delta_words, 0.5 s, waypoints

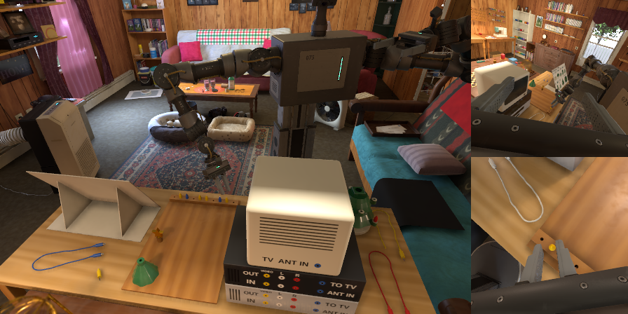R -70 757 910, 35 84 -42, -77 0 -64, 22. L 492 209 934, -95 14 -29, -29 0 96, 110. Camera 1600, -2 54 84, 100 3 0

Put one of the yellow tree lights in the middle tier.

R right 5 down 41 near 8 tipaway 0 L right 0 tipaway 0
